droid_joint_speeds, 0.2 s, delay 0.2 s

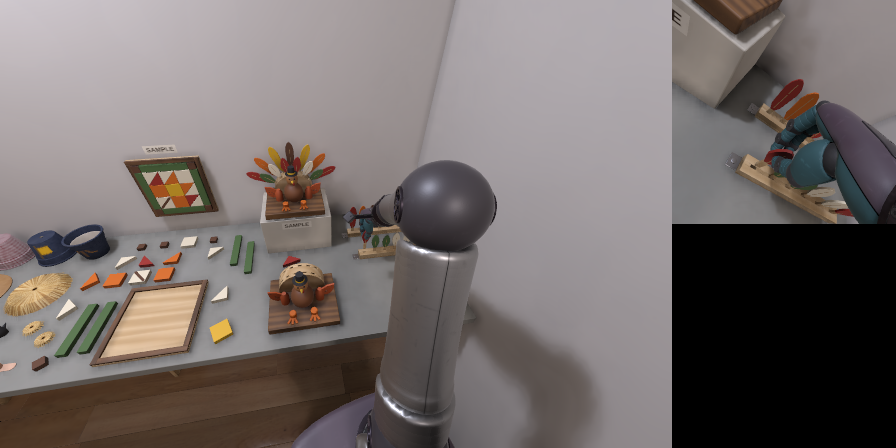R joints 24 24 0 103 37 16 -47, 575 -181 111, 7 -1 -100, 98 -17 7, 0, tips 15 39 124, 24 54 125, 7 53 125, -10 42 56, -22 41 51. Torso joints 546. Base. Head -20 40. Camera 22 124 681, 72 -26 -64, -34 -94 0

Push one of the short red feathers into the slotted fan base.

[-1.39, -0.10, -0.99, -0.01, -0.79, 0.09, 1.24, 1.00, 0.000, 0.000, 0.000, 0.000, 0.000, 0.000, 0.000, 0.000, 0.000, 0.000, 0.000, 0.000, 0.000, 0.000, 0.000, 0.000, 0.000, 0.000, 0.00, 0.00, 0.00]
